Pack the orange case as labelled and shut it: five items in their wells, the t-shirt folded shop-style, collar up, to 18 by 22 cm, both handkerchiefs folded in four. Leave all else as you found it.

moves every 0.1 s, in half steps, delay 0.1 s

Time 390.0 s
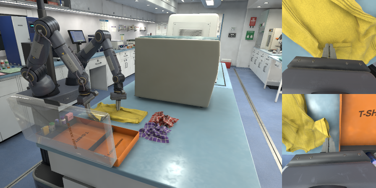C520 R418622508504599510463510408002e381495489 L458635547495599489407492464002e432508579

L468504476494510502500
L473506480494510500500
L481506487494508500500
L488504493496506500500
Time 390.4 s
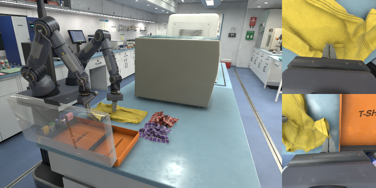C520 R418622508504599510463510408002e381495489 L452636542494599485405490472002e432509579

hold
hold
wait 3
L500500504
hold
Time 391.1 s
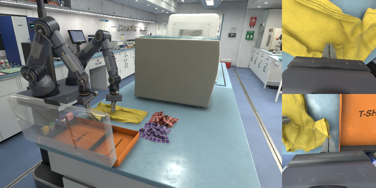C520 R418622508504599510463510408002e381495489 L452636541494599484404490474002e433509579

hold
hold
L496498500
L492498497
L488500495
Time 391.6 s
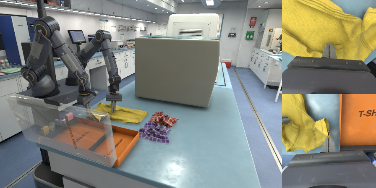C520 R418622508504599510463510408002e381495489 L451636541494599484404490473002e432509579

L486500495
L484498495
L486498495
L488498495
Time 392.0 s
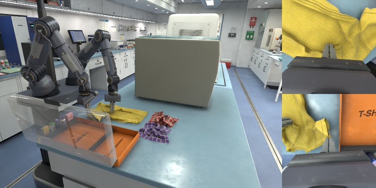C520 R418622508504599510463510408002e381495489 L449636540494599484404490474002e431508577

L492500497
hold
hold
hold
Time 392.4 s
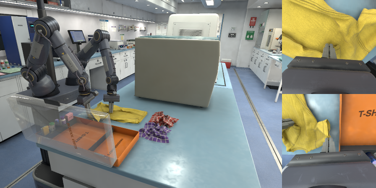C520 R418622508504599510463510408002e381495489 L448636539494599484404490474002e431508577

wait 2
L498498502500500500520
L498496502
Le496498494
L498496500
hold
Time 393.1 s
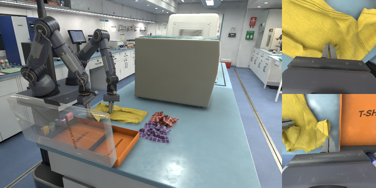C520 R418622508504599510463510408002e382494489 L447636539494599484404490474018e430508576

hold
hold
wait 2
L502476504500500500503
L512458505500500500505
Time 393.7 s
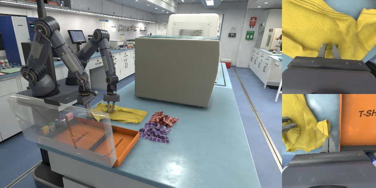C520 R418622508504599510463510408002e382494489 L447635539494599484404490474022e429506577

L542464509498500496500
L573482511497500492500
L590494510495500490500
L594498506495500490500
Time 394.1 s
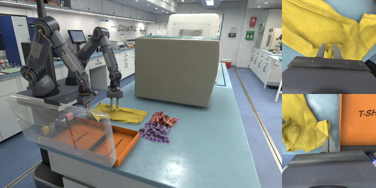C520 R418622508504599510463510408002e382494489 L459629541498598482404493474027e432506582

L594500502497500490500
L594504500497500490500
L570518499497500492500
L546534499
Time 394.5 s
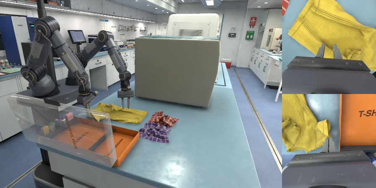C520 R418622508504599510463510408002e382494489 L481631541505598479403499474027e439513584

L520536497
L508532499
L502516498
L498506500500500498500
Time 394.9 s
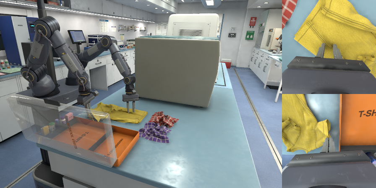C520 R418622508504599510463510408002e381494489 L484638541505598479403500474027e442519583

hold
hold
L498496502500492500500
L498496502500484502500
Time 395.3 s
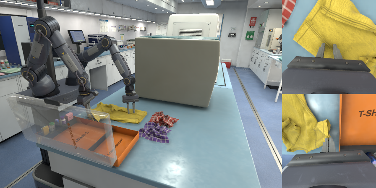C520 R418622508504599510463510408002e381494489 L484638541506598479404501473027e442519583

L498494500500478502500
L498494500502472502500
L498494500502468502500
L498496500502470504500
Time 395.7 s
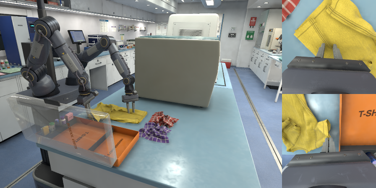C520 R418622508504599510463510408002e382494489 L484637541509598482412499453027e439517579

L498496502502470504500
L498498502502470502500
L498500502500468502500
L498500500500468502500
